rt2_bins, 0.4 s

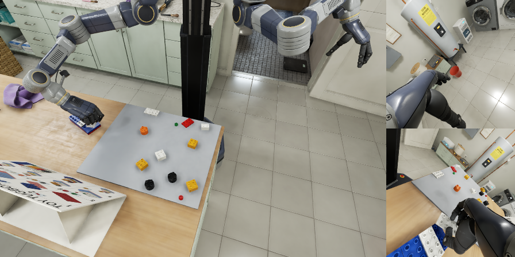R 437 -403 49, 0 3 -100, 7 100 3, 8, tips 18 29 107, 18 61 108, 7 44 68, -10 41 61, -22 40 55. L 242 589 261, 0 0 -100, -62 -78 -1, 96, tips 15 12 123, 21 -106 124, 4 -106 125, -13 -107 122, -28 -104 102. Base. Camera 1008 10 702, -65 0 -76, -3 100 2

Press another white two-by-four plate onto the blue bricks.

0 110 92 128 127 127 69 240 128 128 128 128 128 128 128 128 128 128 128 128 128 128 128 128 128 128 128 128 128 0 128 128 128 128 128 128 128 128 128 128 128 128 128 128 128 128 128 128
